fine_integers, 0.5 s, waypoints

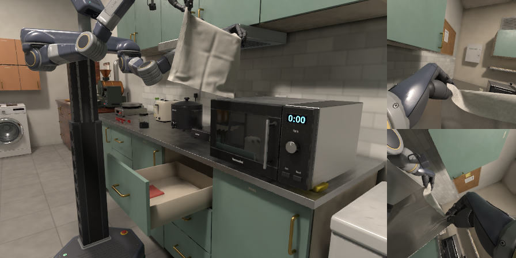R 605 231 1533, 64 14 -75, 38 80 47, 0, tips 13 42 125, 22 50 126, 4 51 127, -13 47 121, -27 49 109. L 691 428 1444, 85 -31 -43, -52 -64 -56, 0, tips 14 -40 125, 18 -50 125, 4 -50 126, -12 -47 122, -28 -49 109. Camera 1411 -347 1271, -78 59 -19, 60 80 0
60501,23050,153252,7139,23730,4562,0,1253,4193,12484,2175,5007,12559,401,5069,12696,-1254,4686,12121,-2722,4865,10920,69123,42785,144406,-21986,12342,-15726,0,1377,-3971,12520,1821,-5048,12548,368,-5009,12619,-1246,-4693,12177,-2795,-4868,10933

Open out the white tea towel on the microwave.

61642,27679,152677,3795,21682,4095,0,1761,6482,11518,1960,3871,12092,460,4232,12262,-1246,4757,12200,-2715,4862,10921,73180,47638,147449,-21733,13220,-12523,0,1736,-6374,11517,1939,-3681,11997,491,-4307,12257,-1244,-4766,12175,-2785,-4945,10931
